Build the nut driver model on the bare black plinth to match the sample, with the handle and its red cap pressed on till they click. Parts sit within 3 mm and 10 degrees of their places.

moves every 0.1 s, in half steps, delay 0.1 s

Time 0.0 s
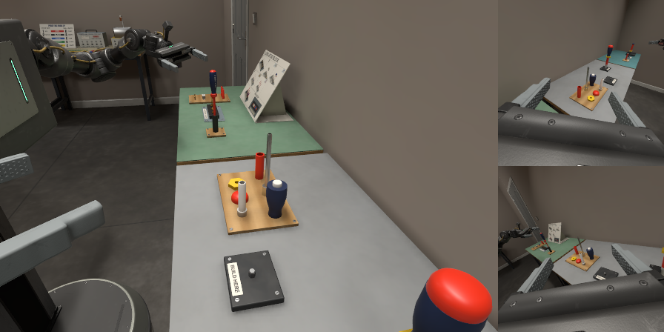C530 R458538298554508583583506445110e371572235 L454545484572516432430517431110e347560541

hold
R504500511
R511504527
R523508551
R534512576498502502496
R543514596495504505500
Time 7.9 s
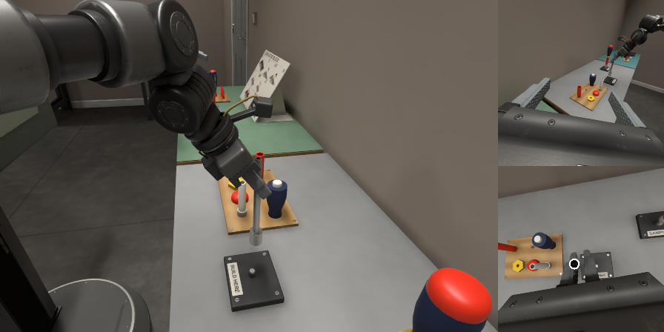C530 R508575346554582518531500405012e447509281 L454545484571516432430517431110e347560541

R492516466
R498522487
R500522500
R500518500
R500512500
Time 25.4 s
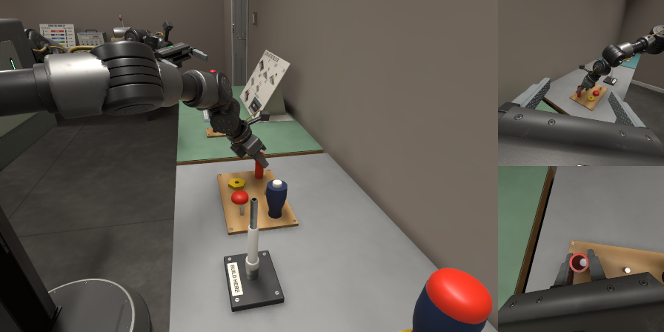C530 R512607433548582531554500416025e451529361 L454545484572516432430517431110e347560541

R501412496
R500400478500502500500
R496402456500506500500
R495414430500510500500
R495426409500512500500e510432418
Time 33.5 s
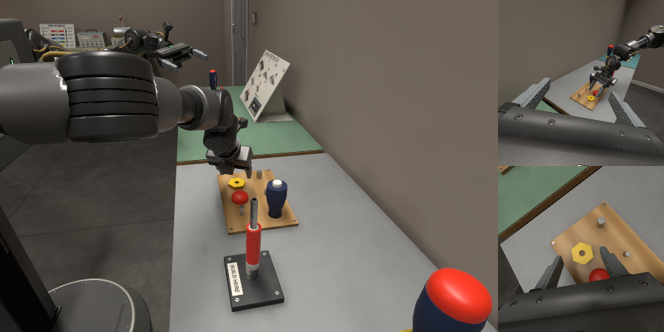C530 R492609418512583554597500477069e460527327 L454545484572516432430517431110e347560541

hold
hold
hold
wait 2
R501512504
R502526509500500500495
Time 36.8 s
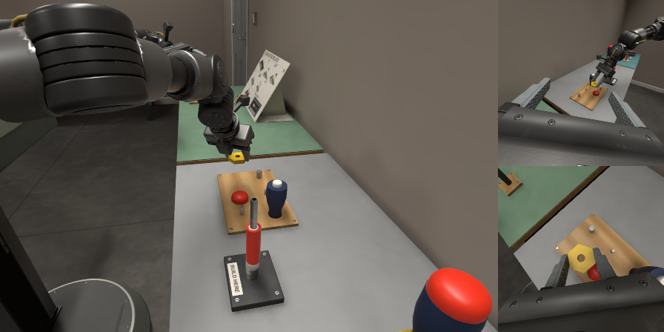C530 R494591414520583552593500464045e458515322 L454545484571516432430517431110e347560541

R516454418500542500500
R514458417500542502500
R512460417500542502500
R512460415498542500500e480460455
R514460415498542500500e479458459
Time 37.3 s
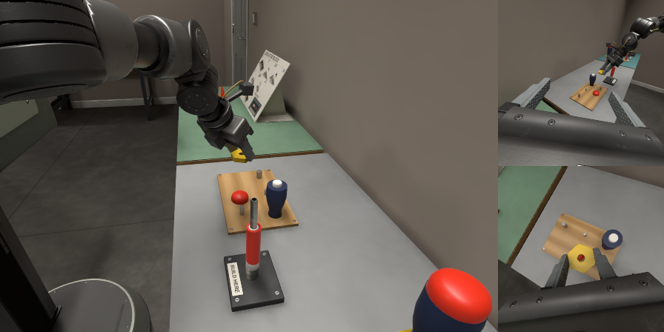C530 R498579392537583542574501433045e455506306 L454545484571516432430517431110e347560541

R515458413498542500500e479460463
R513460413500542500500e479466463
R513460413500542500500
R513460411500542500500
R513460403498540502500
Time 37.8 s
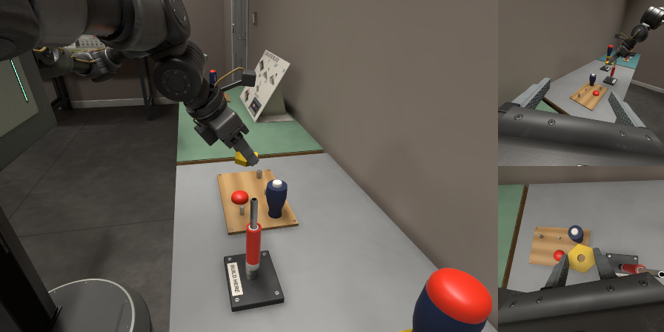C530 R501569370550583525545500411045e449497296 L454545484571516432430517431110e347560541

R512464394498536502500
R513476392498524500500
R511490400500514500500e468500433
R509504422
R505512452
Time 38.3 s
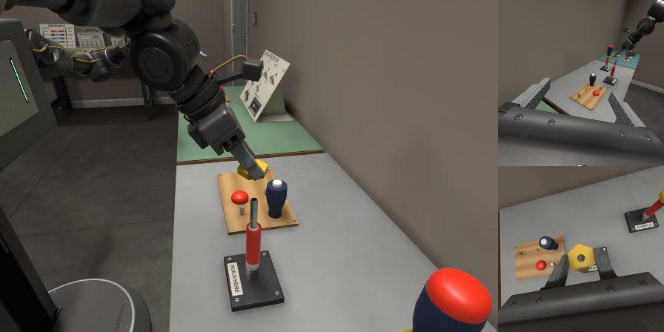C530 R504562345554583511520500402045e442494283 L454545484571516432430517431110e347560541

R502518480
R501518494
R500512500
hold
hold
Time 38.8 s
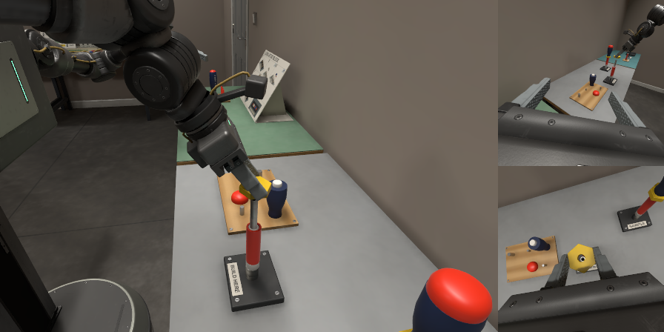C530 R505565339554583511520500402045e441497277 L454545484572516432430517431110e347560541

hold
hold
R500510502
R498518500
R498522500
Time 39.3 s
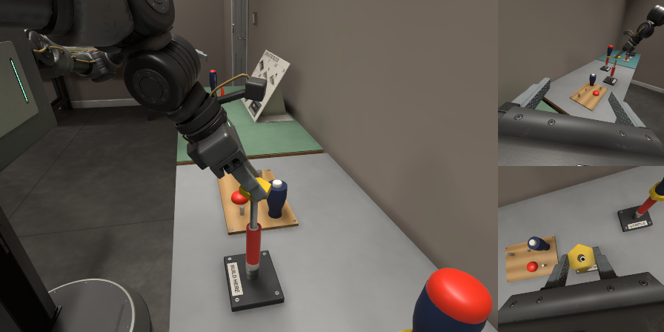C530 R505566339554583511520500402045e441497278 L454545484572516432430517431110e347560541

R500520500
R500522500
R500528500500498500500
R498542500
R500554500
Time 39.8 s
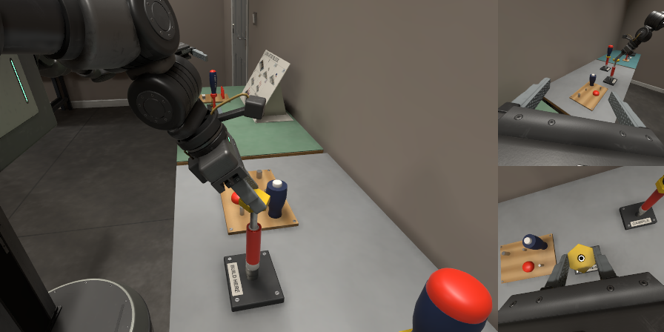C530 R505573339554583511520500402045e442500277 L454545484572516432430517431110e347560541

R500554500
R500546500
R498530500
R498518500
R500508500
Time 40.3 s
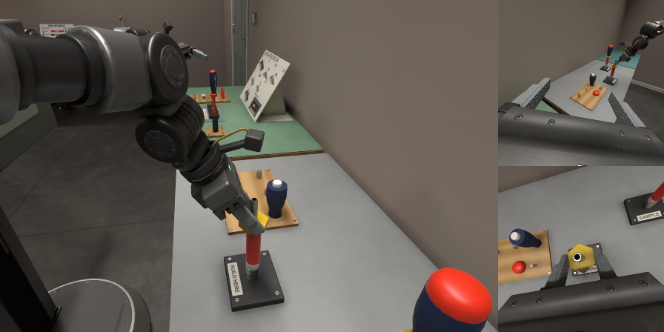C530 R505584339554583511521500402045e445508277 L454545484572516432430517431110e347560541

hold
hold
hold
R500500500500500500513
hold
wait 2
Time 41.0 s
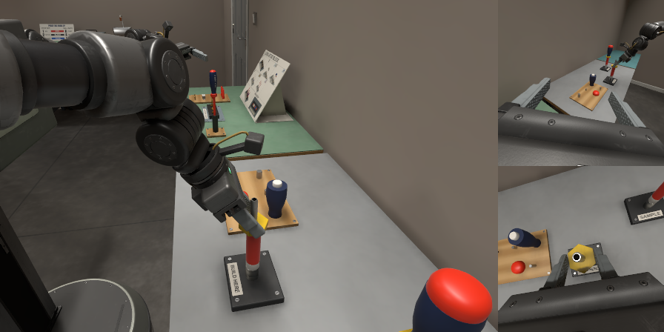C530 R505584339554583511521500402048e445508277 L454545484572516432430517431110e347560541

hold
hold
R494492497500500500511e496488499
R485476495
R471454494
R456434494
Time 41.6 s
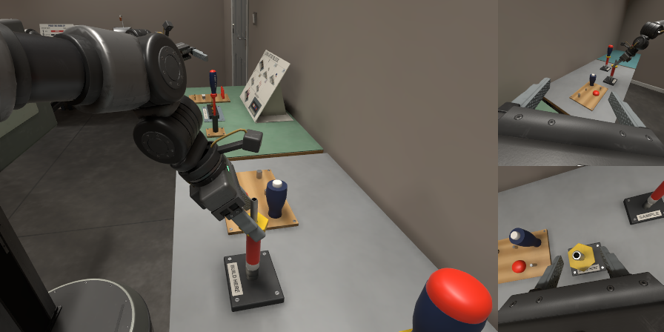C530 R504583338554583511521500402069e444506276 L454545484572516432430517431110e347560541

R460430507500498500503
R479444535500494500500
R505468568500490500500
R529490595500488500500e534484580
R542508610498486500505e541494593
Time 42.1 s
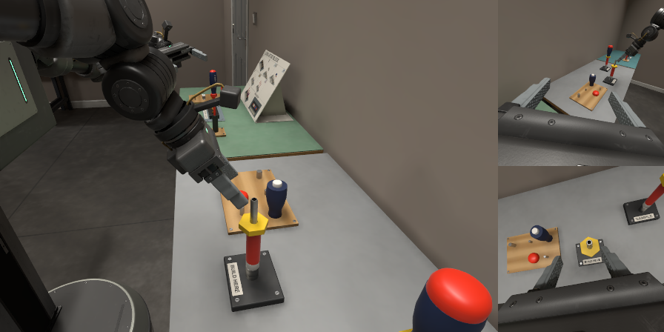C530 R497569344554583514524500403072e442498279 L454544484572516432430518431110e347560541

R546516613500486500500
R544526608500488500500
R543540604500492498500
R543554596500494498500
R540564587
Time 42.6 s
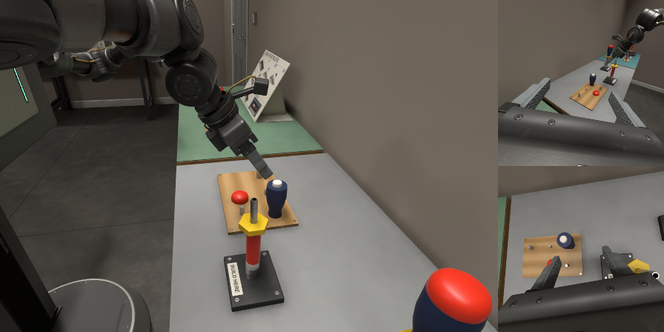C530 R508574371552583518534500406077e452500303 L454545484572516432430518431110e347560541

R532566565
R525558541
R517544519
R509530506
R504516501
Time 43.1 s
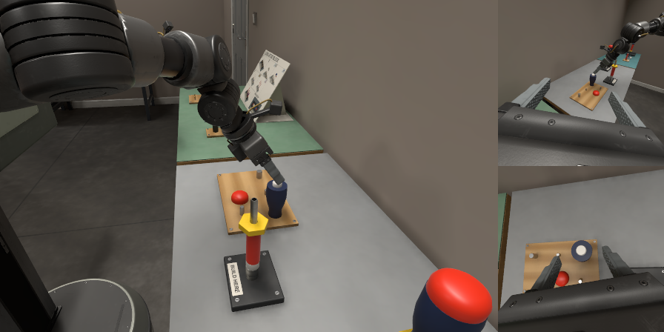C530 R516588386552583519535500406077e457511319 L454545484572516432430517431110e347560541

R502506500
hold
hold
hold
R504514501
R510532502500500500497e504518511
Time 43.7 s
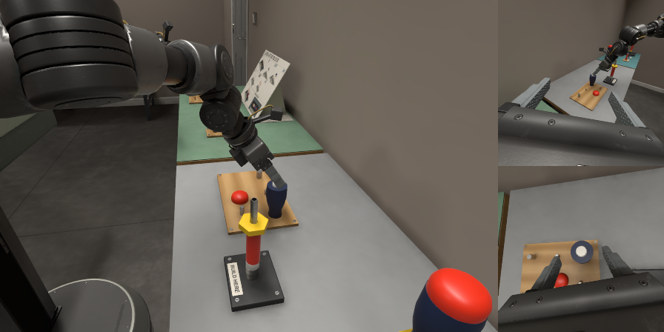C530 R516590386552583520535500406077e458513319 L454545484572516432430517431110e347560541

R517554505e505532515
R521566508e506542520
R517560507500500500495
R513546505500500500490
R510530502
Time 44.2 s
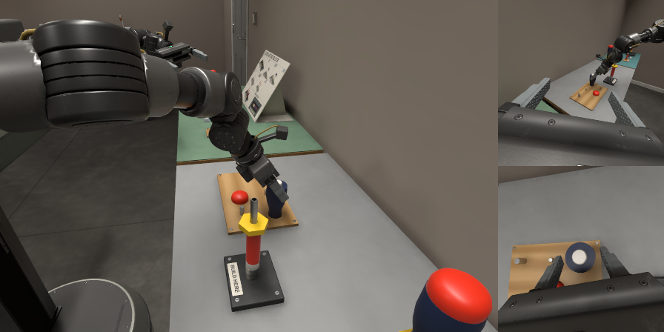C530 R520603388552583519535500406069e459521323 L454545484572516432430517431110e347560541

R506520501
R502510502
hold
R500500500
R500500500500500498460
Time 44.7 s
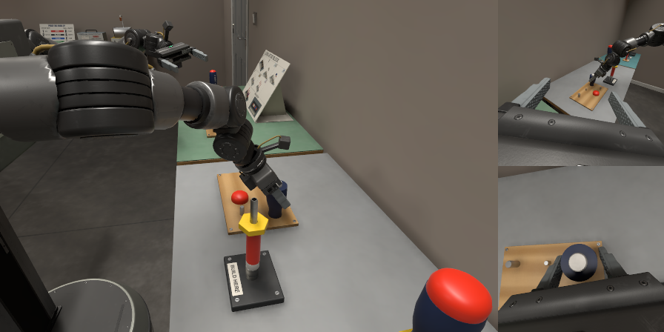C530 R522608388552583519535500406064e459525325 L454545484572516432430517431110e347560541

R500500498500500500460
R500500500500500500460
R500498500500500500460
R500498500500500500490
R500498500500500500490
R500498500500500500490
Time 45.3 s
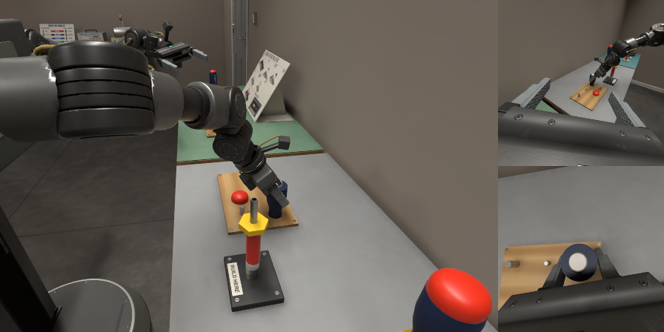C530 R522608388552583519535500406051e460525325 L454545484572516432430517431110e347560541

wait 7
R498498498
hold
hold
hold
R500484500
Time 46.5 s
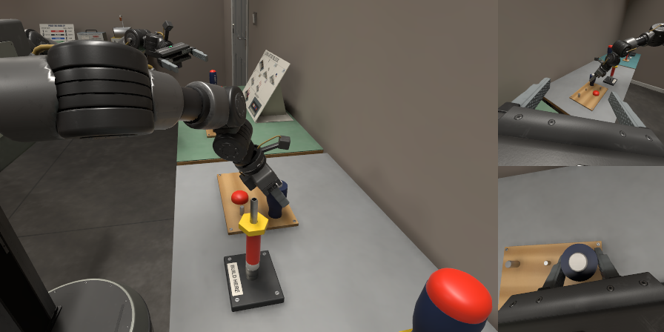C530 R522607388552583519535500406051e460525324 L454545484572516432430517431110e347560541

R500464500
R500432500
R498408498
R495394485500502500500
R490392468500506500500
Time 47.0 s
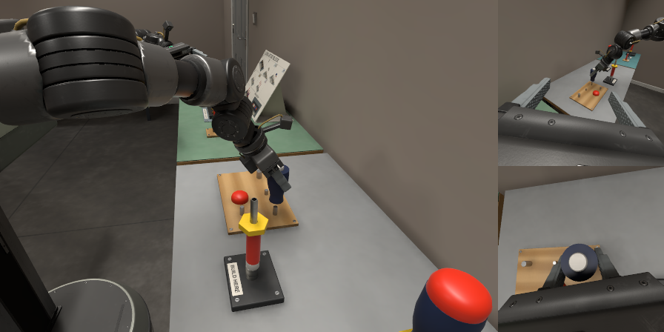C530 R522593388552583520535500406051e459517323 L454545484571516432430517431110e347560541

R483396450500510500500
R480404435500512500500e476430446
R478410424500512500500e473434440
R477416420500514502500e470442435
R475420416500514502500e468448435
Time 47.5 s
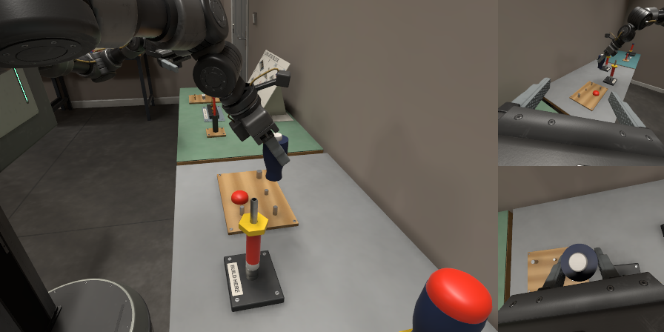C530 R517568373554583515527500404051e453500311 L454545484571516432430517431110e347560541

R472424413500514502500e464452432
R471430407500512500500e461458425
R470442403500512500500e460468421
R470464403e461484419
R472486411e464498422
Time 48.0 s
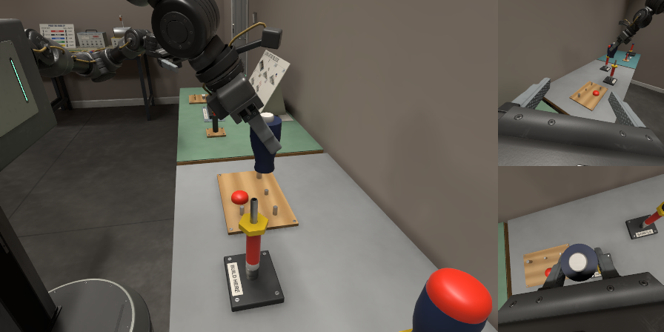C530 R510551351556583509516500401051e444489293 L454545484571516432430517431110e347560541

R480504433
R488512459
R493518482
R497518495
R500512500
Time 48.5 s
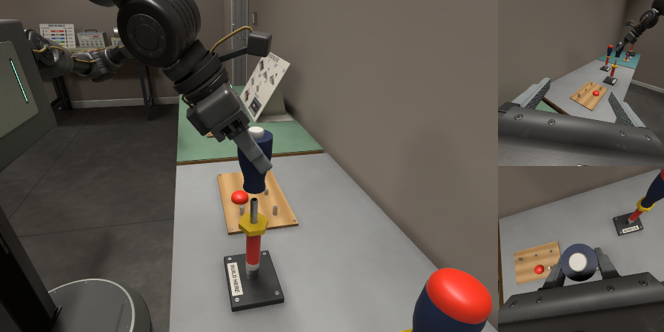C530 R506553339555583509516500401051e439490280 L454545484572516432430517431110e347560541

hold
hold
hold
hold
R500508502
R500518502500502500500
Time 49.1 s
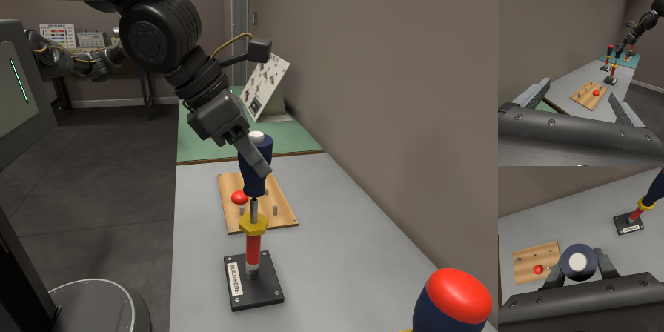C530 R506554339555583509516500401051e439491280 L454545484572516432430517431110e347560541

R500522500
R500522500
R498524500
R498530500
R498542500
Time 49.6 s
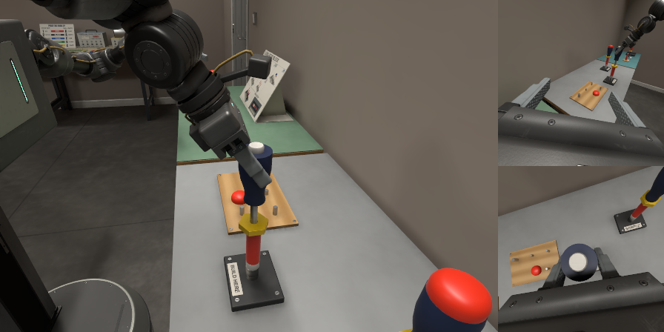C530 R506560339555583508515500401051e441494280 L454545484572516432430517431110e347560541

R500550498
R500544500
R500530500
R498520500
R498516500
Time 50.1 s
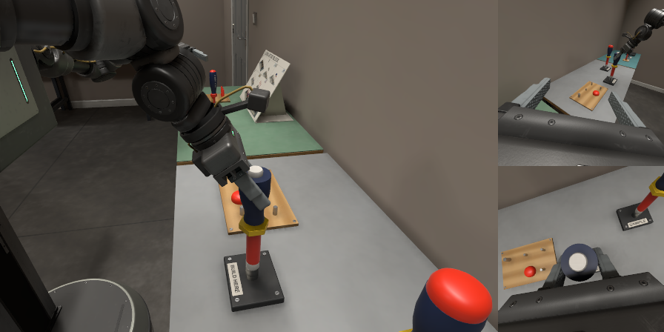C530 R506570339555583508515500401051e443500279 L454545484572516432430517431110e347560541

R498520500
R500526498
hold
R502524498
R502514498
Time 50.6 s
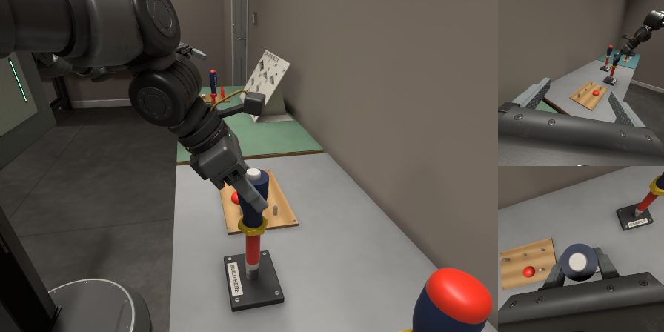C530 R506570339557582508515499401051e444501279 L454544484572516432430518431110e347560541

R502506498e498494502
R504496499
R502488500
hold
R498488502
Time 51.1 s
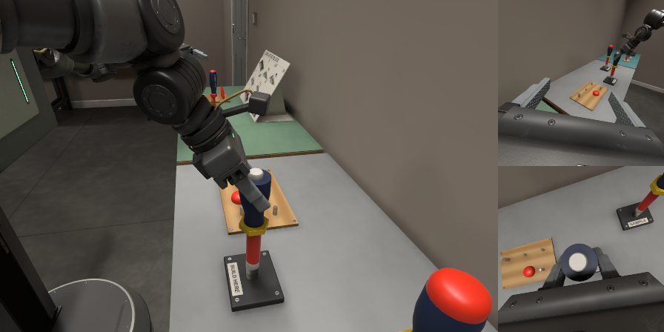C530 R507570339555583508515500401051e443500279 L455545484572516432430517431110e347560541

hold
hold
hold
R498500500
R498504500
R498506500
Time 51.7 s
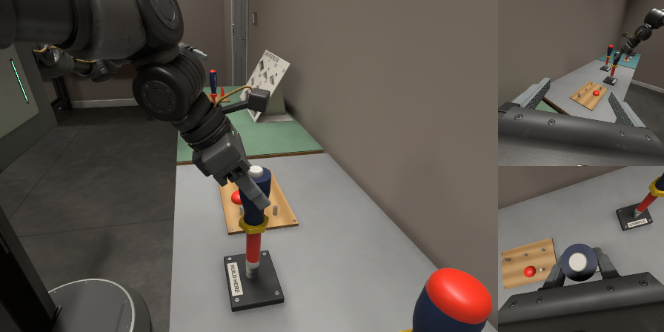C530 R506569339555583508515500401051e443499280 L454545484572516432430517431110e347560541

R498506500500500500513
hold
hold
hold
R498500500500500502510
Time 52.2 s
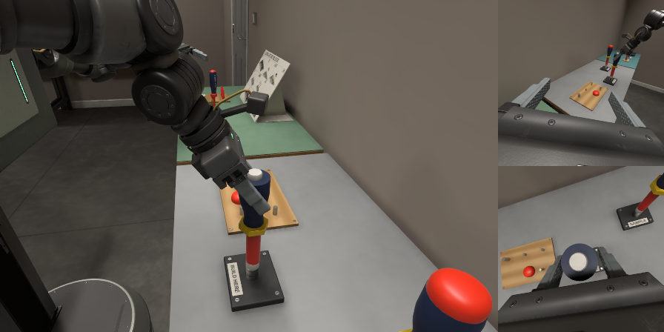C530 R506570339555583508515500401064e443500279 L454545484572516432430517431110e347560541

R492488498
R480470496
R463444493
R450426495
R449432509500496500500e469446494
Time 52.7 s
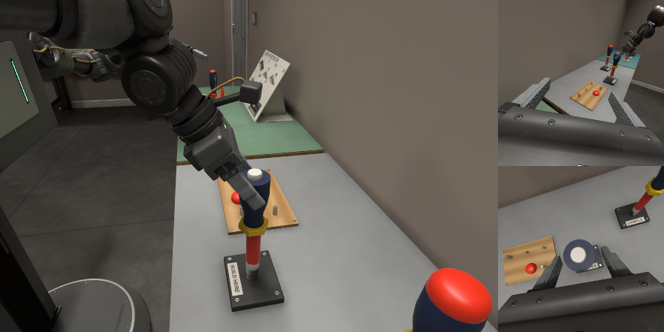C530 R502565338555583508515500401074e441496278 L454545484571516432430517431110e347560541

R457452531500490500500e475442512
R471484566500484502500e497460536
R482512592500480502500e522486557
R492534606500476502500e536506566
R495540609500474500500
